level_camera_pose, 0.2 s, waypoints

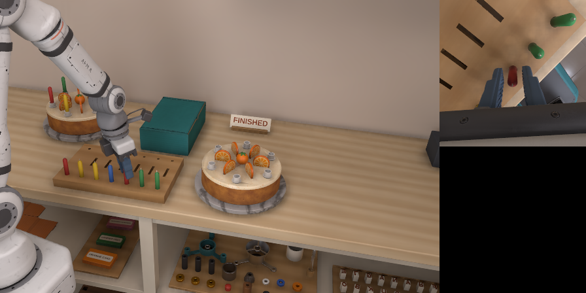R -225 685 993, 12 99 8, 55 0 -83, 24. Base. Camera 752, 2 52 86, 100 -4 0
R444671498512599508555500417024 B500500500

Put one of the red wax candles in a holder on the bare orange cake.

R444671498512599508556500417000
